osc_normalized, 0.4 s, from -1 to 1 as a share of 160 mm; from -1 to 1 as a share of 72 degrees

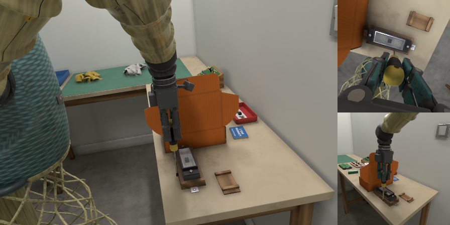R 520 -131 171, 1 1 -100, -3 -100 -1, 31. Camera 456 -809 549, 9 90 -42, 98 -15 -12

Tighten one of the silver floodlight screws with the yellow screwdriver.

[-0.011, 0.001, 0.032, 0.000, 0.000, 0.000, 0.61]
